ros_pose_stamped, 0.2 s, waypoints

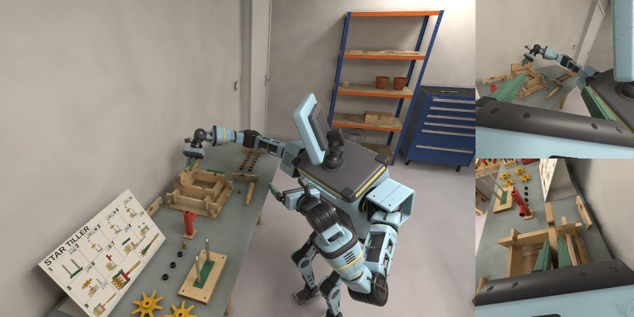R 610 -563 194, 59 51 -63, 66 -75 1, 12. L 454 69 407, -18 -98 -7, -98 19 -3, 110. Base. Camera 977 642 927, -43 -76 -48, -87 50 -1
right_pose: {position: {x: 0.6104, y: -0.5628, z: 0.1935}, orientation: {x: -0.846, y: -0.318, z: -0.402, w: 0.148}}
right_gripper: {position: 0.0125}
left_pose: {position: {x: 0.4535, y: 0.0692, z: 0.4072}, orientation: {x: 0.460, y: -0.569, z: 0.442, w: 0.520}}
left_gripper: {position: 0.1100}
base: {forward: 0.0000, left: 0.0000, turn_left: 0.000}

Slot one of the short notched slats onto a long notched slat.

right_pose: {position: {x: 0.6092, y: -0.5640, z: 0.1830}, orientation: {x: -0.846, y: -0.318, z: -0.402, w: 0.148}}
right_gripper: {position: 0.0000}
left_pose: {position: {x: 0.4535, y: 0.0692, z: 0.4072}, orientation: {x: 0.460, y: -0.568, z: 0.441, w: 0.520}}
